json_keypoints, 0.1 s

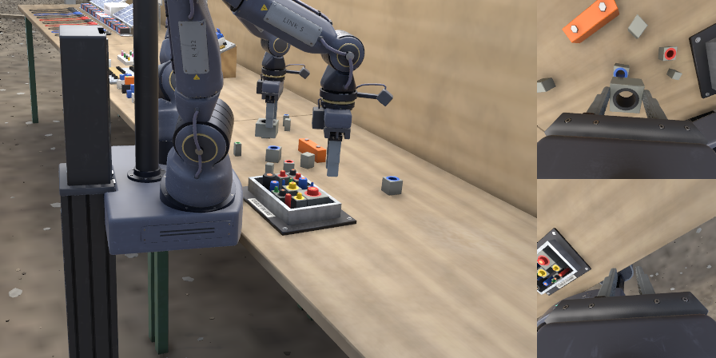R 290 -322 1083, 0 0 -100, -30 -95 0, 33. L 366 357 977, 0 1 -100, -41 -91 -1, 58. Base. Camera -195 -1515 1534, 27 90 -35, 96 -27 5
{"right": {"points": [290.0, -321.6, 1202.6, 298.1, -296.2, 1082.7, 282.2, -346.9, 1082.6]}, "left": {"points": [366.0, 356.6, 1097.4, 349.7, 321.7, 977.2, 381.8, 393.2, 977.6]}, "base": [0.0, 0.0, 0.000]}

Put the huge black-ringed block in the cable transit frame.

{"right": {"points": [289.8, -321.8, 1202.6, 297.9, -296.3, 1082.7, 282.0, -347.0, 1082.6]}, "left": {"points": [355.1, 316.3, 1097.7, 336.1, 287.2, 977.8, 373.3, 344.7, 977.6]}}
